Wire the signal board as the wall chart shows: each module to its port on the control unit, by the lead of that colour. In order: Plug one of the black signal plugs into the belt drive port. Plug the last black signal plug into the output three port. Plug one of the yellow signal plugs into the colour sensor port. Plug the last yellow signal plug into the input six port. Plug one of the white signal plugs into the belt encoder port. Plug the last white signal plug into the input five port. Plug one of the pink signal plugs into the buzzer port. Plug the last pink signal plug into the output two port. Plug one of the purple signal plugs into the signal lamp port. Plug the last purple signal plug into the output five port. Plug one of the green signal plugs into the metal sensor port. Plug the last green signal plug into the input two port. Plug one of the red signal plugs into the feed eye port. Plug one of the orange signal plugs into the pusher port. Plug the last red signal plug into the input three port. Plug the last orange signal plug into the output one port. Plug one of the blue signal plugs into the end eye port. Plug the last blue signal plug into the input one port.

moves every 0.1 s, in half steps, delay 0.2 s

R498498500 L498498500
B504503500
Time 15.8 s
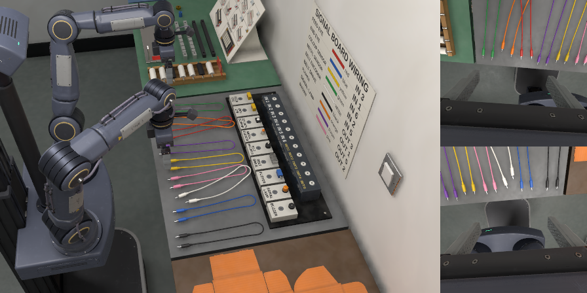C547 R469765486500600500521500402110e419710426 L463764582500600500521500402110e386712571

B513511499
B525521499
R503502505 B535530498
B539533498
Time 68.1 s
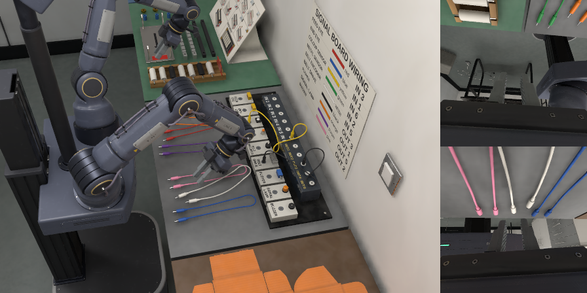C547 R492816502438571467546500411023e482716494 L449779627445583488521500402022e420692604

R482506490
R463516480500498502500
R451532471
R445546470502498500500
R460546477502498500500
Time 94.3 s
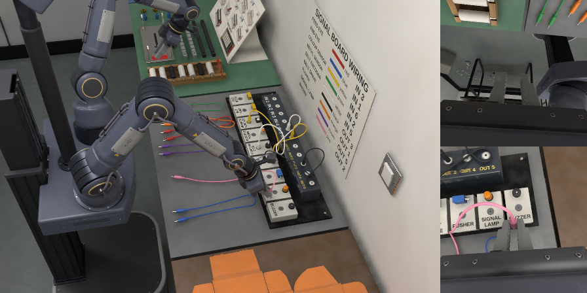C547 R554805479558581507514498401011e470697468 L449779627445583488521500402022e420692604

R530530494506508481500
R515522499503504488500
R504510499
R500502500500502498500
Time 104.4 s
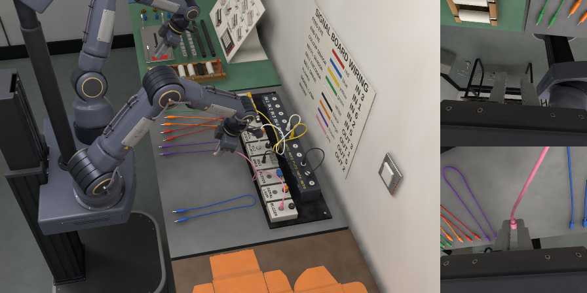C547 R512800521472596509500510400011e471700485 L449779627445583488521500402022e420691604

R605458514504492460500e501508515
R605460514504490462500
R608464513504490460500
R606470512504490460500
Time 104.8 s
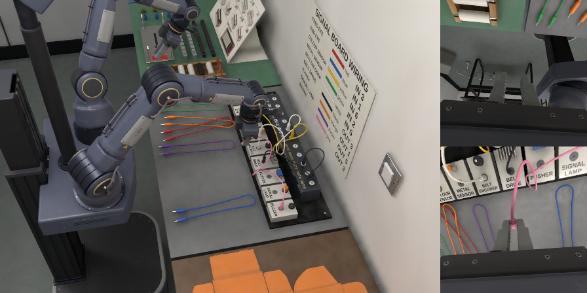C547 R535790525499599511510511401011e470700487 L449779627445583488521500402022e420692604

R610472513504490460500
R608482513504490462500
R604496512504492462500
R598512511504492462500
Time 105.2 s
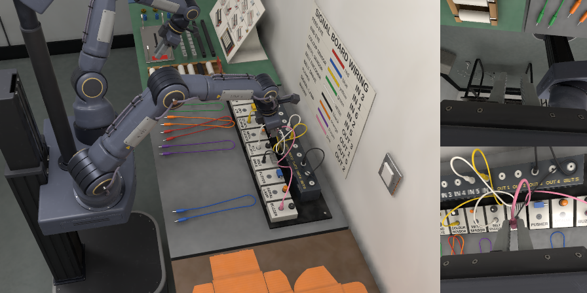C547 R559783528526595515521509403011e474705489 L449779627445583488521500402022e420692604

R578544509504490462500
R556572506504490462500
R526584502505492466500
R502580498504494472500
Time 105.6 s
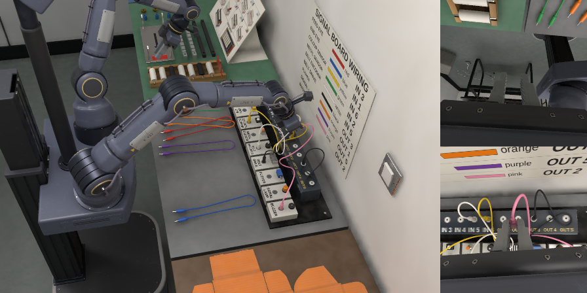C547 R580786531550585520530505405011e481713491 L449779627445583488521500402022e420692604

R491560496502496480500
R490536498503496488500
hold
R497504497
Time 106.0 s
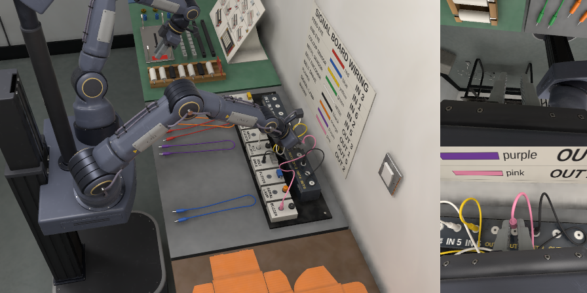C547 R583802531565572524535500406011e483717493 L449779627445583488521500402022e420692604

hold
hold
R498510498
R498520498
R500522498
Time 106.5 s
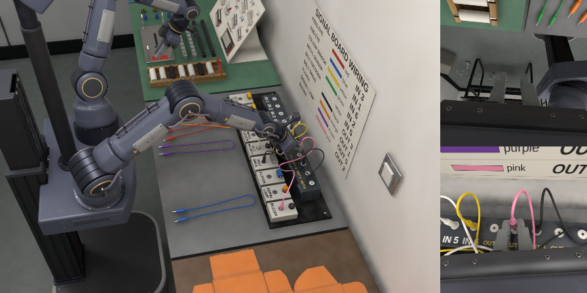C547 R582804531566571526536500407011e484717492 L449779627445583488521500402022e420692604

R500516498
R498510498
hold
hold
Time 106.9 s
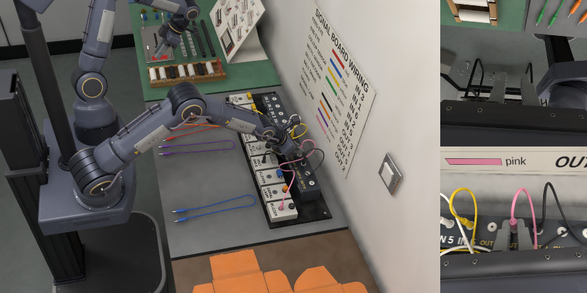C547 R583807532566570526536500407011e485719493 L449779627445583488521500402022e420692604

hold
R498510498
R498518498
R498522498
R498522498
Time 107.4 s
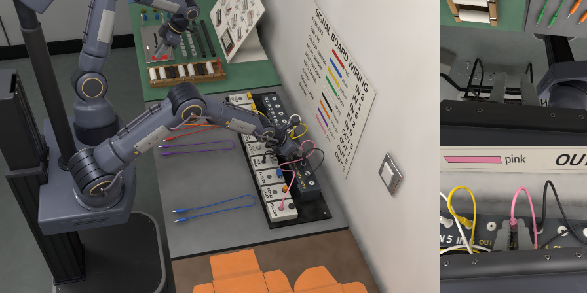C547 R583809531566571526536500407011e485720493 L449779627445583488521500402022e420692604

R497522497
R497514497
R497506497
R497498497
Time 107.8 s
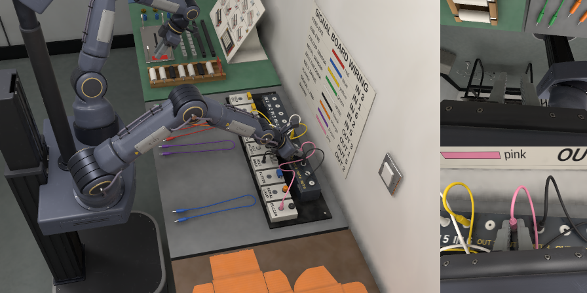C547 R583811531567570526536500407011e486721493 L449779627445583488521500402022e420692604

R497496497
hold
hold
R498496498500500500514
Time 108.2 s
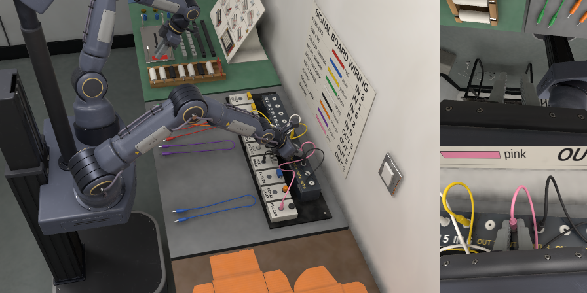C547 R583811531566571526536500407011e486721493 L449779627445583488521500402022e420692604

R498496498500500500511
hold
hold
hold
hold
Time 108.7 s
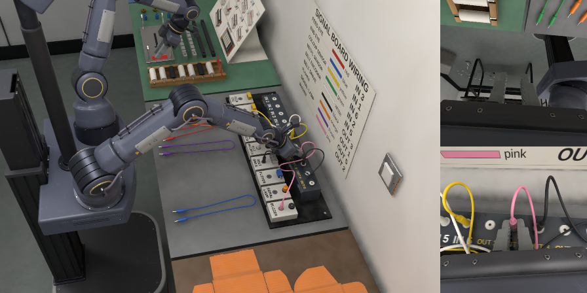C547 R583810531566571525536500407018e486721493 L449779627445583488521500402022e420692604

R489494496499502504500
R475482493498502510500
R453466492494502519500
R428458491491504531500
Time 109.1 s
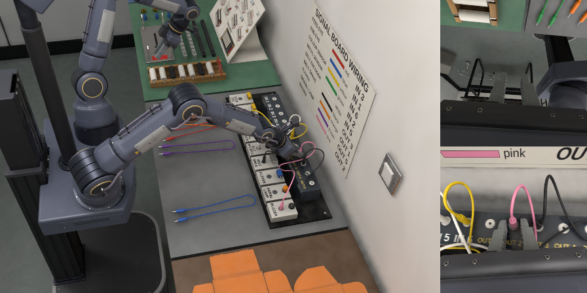C547 R581810531565572525535500406022e485720493 L449779627445583488521500402022e420692604

R413460494490504537500
R407470496490504539500
R403478504490504539500
R400486507490504539500
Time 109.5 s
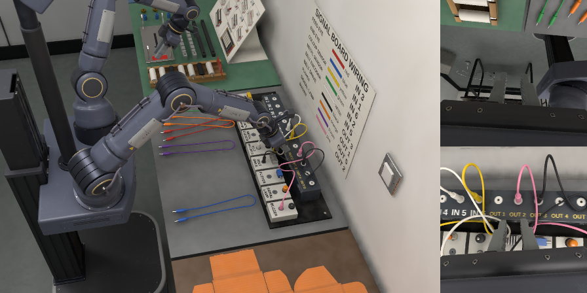C547 R566802530548586518533502406022e478710493 L449779627445583488521500402022e420692604

R399492511490504539500
R399496513492504539500
R402500516492504539500
R404506516490504539500
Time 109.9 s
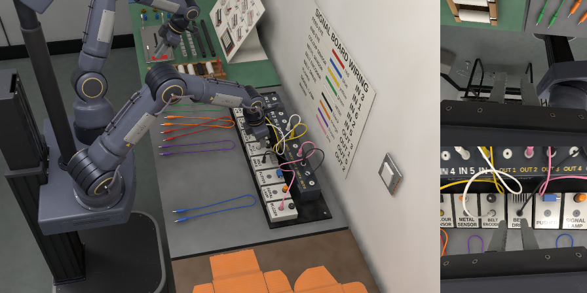C547 R543799532520598510528504404022e471703494 L449779627445583488521500402022e420692604

R402510518490504539500
R404512518490504539500e497510526
R404514520490504539500
R404518520490504539500
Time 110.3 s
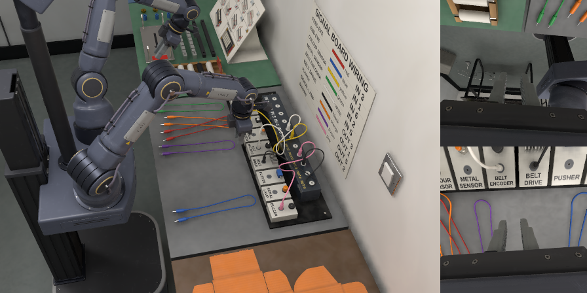C547 R525800535496600503525504403022e470704496 L449779627445583488521500402022e420692604

R408518519492504537500
R406522521492504539500
R409524522490504537500
R410526520490504539500
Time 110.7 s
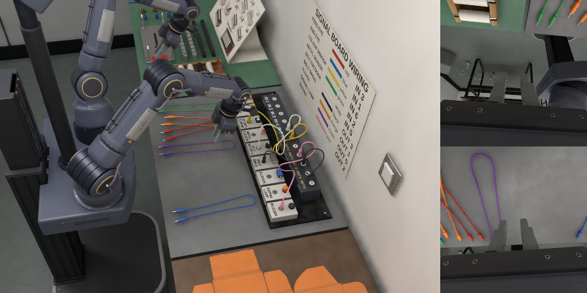C547 R505804540468595497521504402022e470707502 L449779627445583488521500402022e420692604

R412528518490504537500
R413534516492504537500
R422534512493504533500
R443528506495504525500
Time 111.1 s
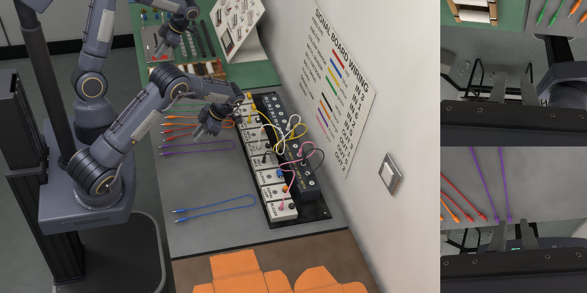C547 R486811545443582491517501401022e473714507 L449779627445583488521500402022e420692604

R467516503497502516500
R486506499
R495500497500500502500
hold
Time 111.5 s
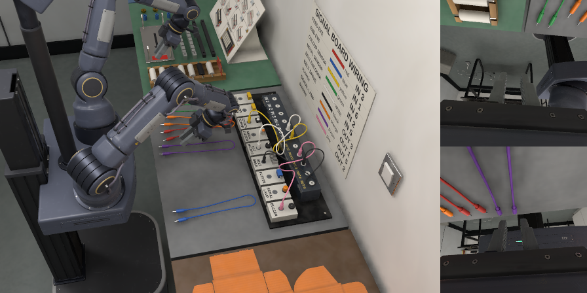C547 R476816547431571489515500401022e476721511 L449779627445583488521500402022e420692604

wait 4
R501498496
hold
hold
hold
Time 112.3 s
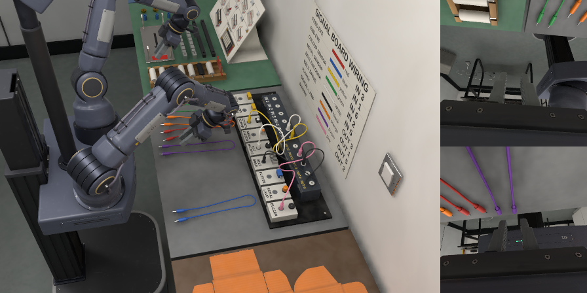C547 R476816546430571489515500401022e476721511 L449779627445583488521500402022e420692604

R478506495
R459516491
R443532490500498500500
R437544489
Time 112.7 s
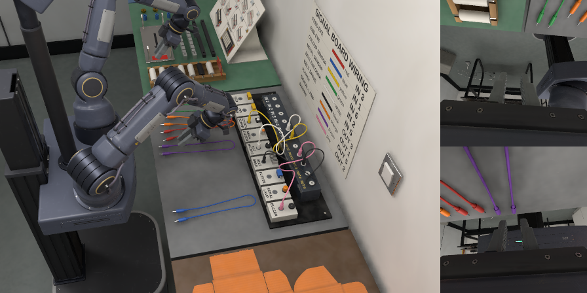C547 R472818545430571489515500401022e475720511 L449779627445583488521500402022e420692604

R451548490e494512519
R475540493
R489530496
R497516497
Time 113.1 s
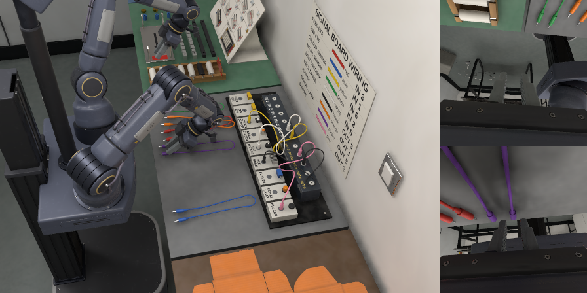C547 R462826544430571488516500401022e474721513 L449779627445583488521500402022e420692604

hold
hold
R498498498502500500478
hold
hold
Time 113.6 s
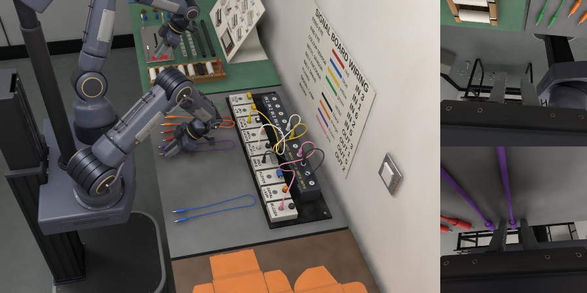C547 R462829544430571488516500401022e475724515 L449779627445583488521500402022e420691604

hold
hold
hold
R505480497500500492500
R514460493502500482500
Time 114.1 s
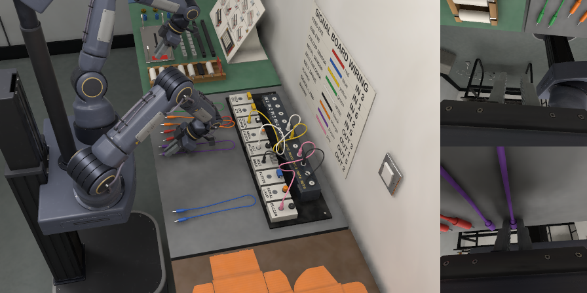C547 R462829544430571489516500401010e475724514 L449779627445583488521500402022e420691604

R532440486504500472500
R548430476505500466500
R562430466506498462500
R568442461506498464500
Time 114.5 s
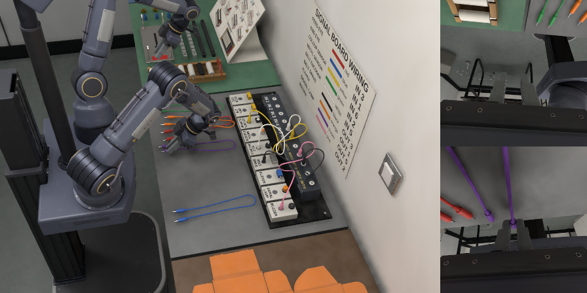C547 R465822542439578490516500401010e470714511 L449779627445583488521500402022e420691604

R574452459504498464500
R577462455504498464500
R578468453506498464500
R580470452506498464500
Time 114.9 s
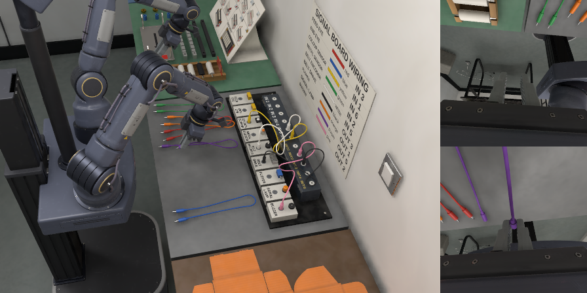C547 R482808534466594494517499401010e460697499 L449779627445583488521500402022e420692604

R584474451506498462500
R586480451506498462500
R587484449506498462500
R587486449506498462500
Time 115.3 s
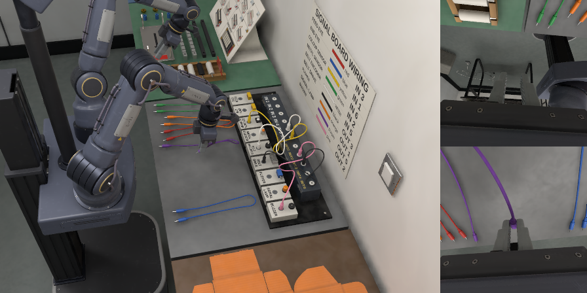C547 R498803525488599497518500402010e457693492 L449779627445583488521500402022e420691604

R585490449508498463500
R587494449508498463500
R589500447508500461500
R589504449508502463500
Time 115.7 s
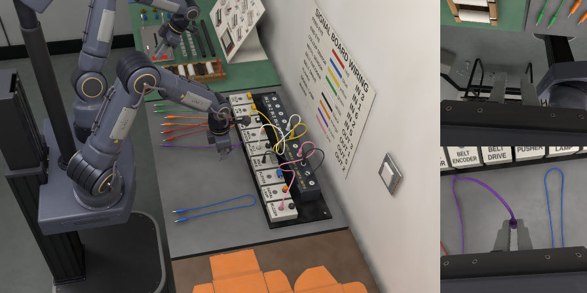C547 R517800514515599503519499402010e456690486 L449779627445583488521500402022e420692604

R589508449506504462500
R588512453506504462500
R585522459506504462500
R582532460508506465500
